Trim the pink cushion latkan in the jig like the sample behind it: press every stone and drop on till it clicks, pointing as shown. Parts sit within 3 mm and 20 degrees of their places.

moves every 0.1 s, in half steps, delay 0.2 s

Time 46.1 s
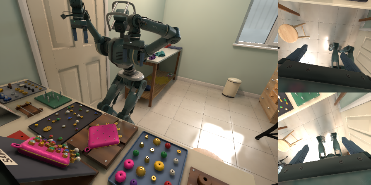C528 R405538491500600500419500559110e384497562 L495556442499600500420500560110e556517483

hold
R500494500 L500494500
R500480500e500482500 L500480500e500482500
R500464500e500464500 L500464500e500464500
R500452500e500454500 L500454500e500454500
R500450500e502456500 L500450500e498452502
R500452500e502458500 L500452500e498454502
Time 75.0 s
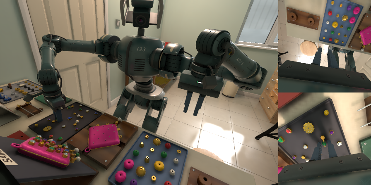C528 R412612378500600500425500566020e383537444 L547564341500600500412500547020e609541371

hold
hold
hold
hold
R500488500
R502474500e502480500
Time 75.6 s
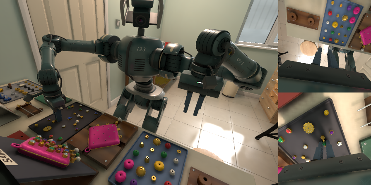C528 R412612378500600500425500566011e383537444 L547564341500600500412500547020e609541371

R512462499500498500500
R526458495
R550460493500496500500
R573462490500494500500
R595470487500490500500
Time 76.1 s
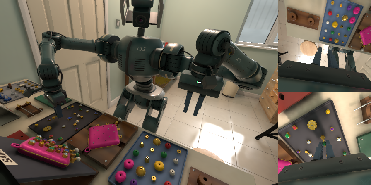C528 R416604377500600499424500565011e384532443 L546564341500600500412500547020e609541371

R611478486500490500500
R623490487502490500500e554488433
R629496485500490498500e564488429
R631500483500488498500
R629502483500488500500
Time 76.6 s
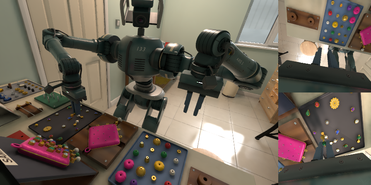C528 R443599374499600500419499558011e397528427 L547564341500600500412500547020e609541371

R623510485500490500500
R617516486498490498500
R601518488498492498500
R585518489498492500500
R560518493
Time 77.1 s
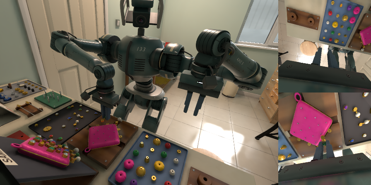C528 R476601371500600500413500550011e418530411 L547564341500600500412500547020e609541371

R536516496500496498500
R516510497500498498500
R504506498
hold
hold
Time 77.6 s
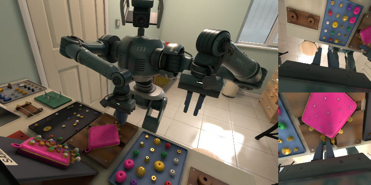C528 R488605369500600500412500547011e426533408 L546564341500600500412500547020e609541371

hold
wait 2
R502506500500502500500
R504510500500504500500
R504512500
R502510500
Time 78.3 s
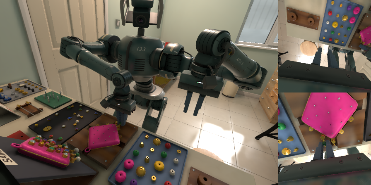C528 R488606369500600500412500548011e426534407 L547564341500600500412500547020e609541371

R500510500
R498508500
R498506500
R500506500
hold
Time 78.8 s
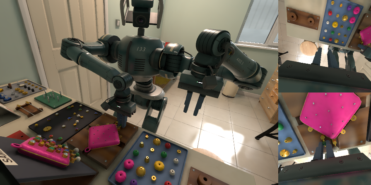C528 R488608369500600500412500548011e426535407 L547564341500600500412500547020e609541371

R500504500500500500510
R500504500500500500509
hold
hold
hold
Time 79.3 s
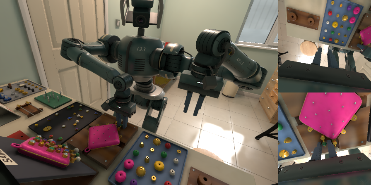C528 R488609369500600500413500549020e426535407 L547564341500600500412500547020e609541371

hold
R500486500
R500476498
R498478496
R494488492502500500480
R489494483
R487500477500500500500
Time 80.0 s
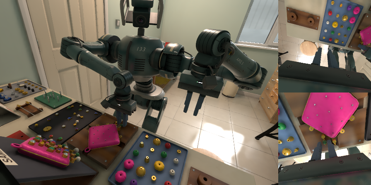C528 R488605369500600500412500548019e426533407 L547564341500600500412500547020e609541371

R487504479
R491508483
R495510490
R498510496
R500508500
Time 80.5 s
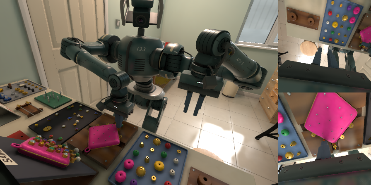C528 R485605364500600500413500549000e426535407 L547564341500600500412500547020e609541371

R500508500
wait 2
R500512502
R500518502
R500524502
R500530502
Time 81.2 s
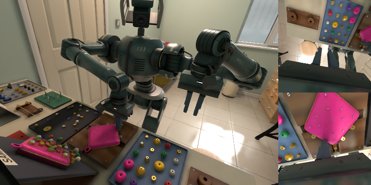C528 R485606364500600500413500549000e426535407 L547564341500600500412500547020e609541371

R500532502
R500534502
hold
hold
R500528502e500506500
R500520502
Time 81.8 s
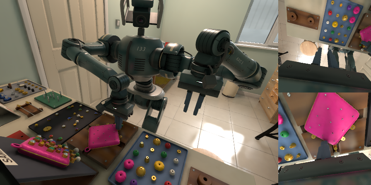C528 R485607364499600499413500549000e427535407 L547564341500600500412500547020e609541371

R500514500
R500508500
R500506500
hold
hold
